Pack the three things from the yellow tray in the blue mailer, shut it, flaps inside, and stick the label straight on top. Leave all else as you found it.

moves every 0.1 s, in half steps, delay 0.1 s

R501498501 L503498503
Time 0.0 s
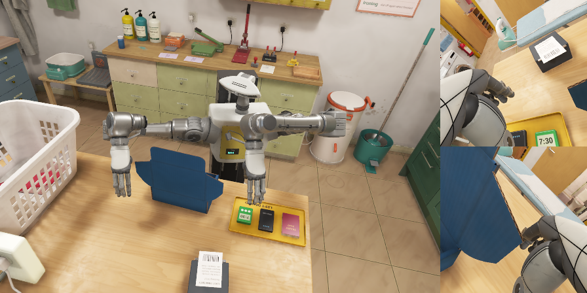C539 R424701441500600500515500401104t509490633i525612635m507613635r489613631e386703528 L537686425500600500485500599104t509510633i525388635m506387635r489387631e617644475

R503496503 L503496503
R503488503e500490500 L501490501e497492497
R501478504e500480500 L501480501e497482497
R500470503e500472500 L501470504e497474497
R501464501e500464500 L501464504e497468497
R503456503e500456500 L503456503e496460499
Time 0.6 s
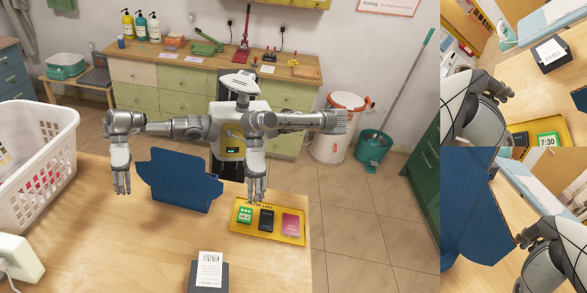C539 R424697441500600500515500401104t509490633i525612635m507613635r489613631e386700528 L537682425500600500485500599104t509510633i525388635m506387635r489387631e617640475

R503448503e500452497 L503450503e497456500
R503444503e501450496 L503444503e496454501
R501450501e501452499 L501450501e496458499
R500454503e500456500 L501454501e496460499
R500458503e500460500 L501460501e497462497
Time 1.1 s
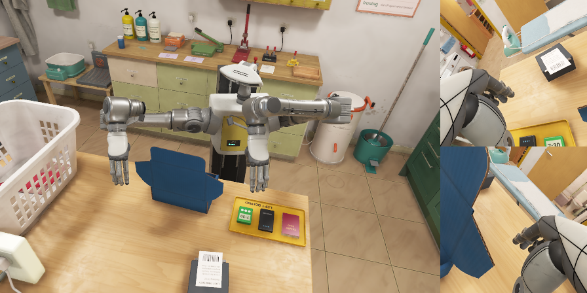C539 R424684441500600500515500401104t509490633i525612635m507613635r489613631e386687527 L537669425500600500485500599104t509510633i525388635m506387635r489387631e617628475

R503458503e500458500 L503458503e497460497
R503454503e500456500 L503456503e497460497
R503452503e500456500 L501454504e496458499
R503456503e500458500 L501458504e497460497
R501456501e500456500 L503456503e497460497
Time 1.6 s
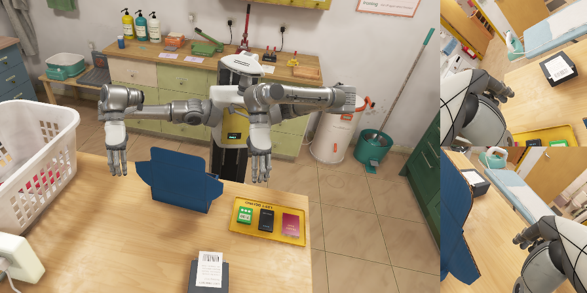C539 R424672441500600500515500401104t509490633i525612635m507613635r489613631e386676527 L537657425500600500485500599104t509510633i525388635m506387635r489387631e617617475

R501454501e500456500 L501454501e496460499
R503456503e500458500 L501456501e496460499
R501458504e500460500 L501460504e497460497
R501458504e500458500 L503458503e497460497
R503456503e500456500 L503456503e497460497
